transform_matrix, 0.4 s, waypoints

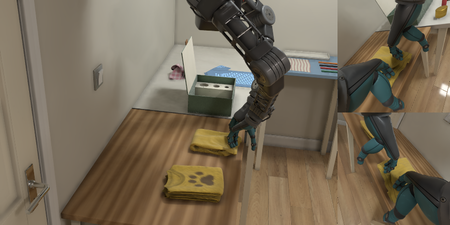R -157 -43 47, -15 -8 -99, 87 46 -17, 74, tips 15 2 124, 21 91 125, 4 91 125, -13 92 122. L -154 76 47, -15 9 -98, -83 53 17, 74, tips 15 -2 124, 21 -91 125, 4 -91 125, -13 -92 122. Base. Camera -72 1683 965, 14 -89 -44, -99 -16 2
right matrix: -0.465 0.872 -0.150 -0.157 0.885 0.459 -0.079 -0.043 0.000 -0.170 -0.985 0.047; gripper: 0.074; thumb: 0.015 0.002 0.124; index: 0.021 0.091 0.125; middle: 0.004 0.091 0.125; ring: -0.013 0.092 0.122
left matrix: -0.538 -0.829 -0.149 -0.154 -0.843 0.531 0.090 0.076 0.004 0.174 -0.985 0.047; gripper: 0.074; thumb: 0.015 -0.002 0.124; index: 0.021 -0.091 0.125; middle: 0.004 -0.091 0.125; ring: -0.013 -0.092 0.122
base: 0.000 0.000 0.000

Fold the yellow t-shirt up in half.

right matrix: -0.483 0.873 -0.064 -0.151 0.876 0.482 -0.036 -0.044 0.000 -0.074 -0.997 0.049; gripper: 0.062; thumb: 0.015 0.008 0.124; index: 0.021 0.086 0.125; middle: 0.004 0.086 0.125; ring: -0.013 0.086 0.122
left matrix: -0.552 -0.831 -0.070 -0.145 -0.834 0.551 0.039 0.078 0.006 0.079 -0.997 0.050; gripper: 0.061; thumb: 0.015 -0.012 0.124; index: 0.020 -0.084 0.125; middle: 0.004 -0.088 0.125; ring: -0.013 -0.087 0.122
